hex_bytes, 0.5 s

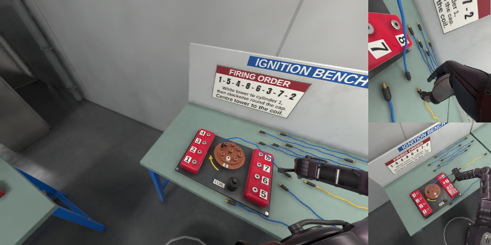R 526 628 287, 38 91 -19, 45 0 89, 16, tips 13 19 104, 13 59 105, 5 36 62, -8 34 56, -18 32 50. Base. Camera 1568, 0 72 70, 100 0 0

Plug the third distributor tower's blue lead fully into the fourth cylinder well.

80880581181280C7F5CBB800800800800800800800800800800800800800800800800800800
